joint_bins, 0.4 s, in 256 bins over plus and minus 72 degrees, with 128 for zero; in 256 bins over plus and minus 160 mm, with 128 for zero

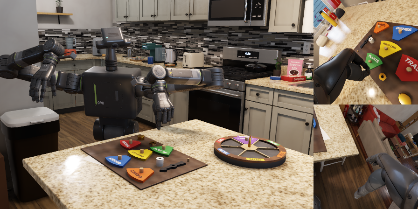R joints 122 48 -76 123 -93 99 -106, 410 -155 193, 0 0 -100, 100 0 0, 96, tips 15 -12 123, 21 106 124, 4 106 125, -13 107 122, -28 104 102. L joints -35 105 60 133 74 -90 85, 402 332 93, 1 -3 -100, -86 -50 0, 0, tips 15 -41 124, 17 -51 126, 6 -43 72, -10 -40 64, -21 -39 58. Torso joints 225. Base. Camera 1620 566 484, -95 -19 -23, -20 98 1

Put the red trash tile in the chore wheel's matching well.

128 128 128 128 128 128 128 255 128 128 128 128 128 128 128 128 128 128 128 128 128 128 128 128 133 129 127 130 126 134 0 127 138 130 127 117 130 128 128 128 128 128 128 129 128 128 128 128 128 128
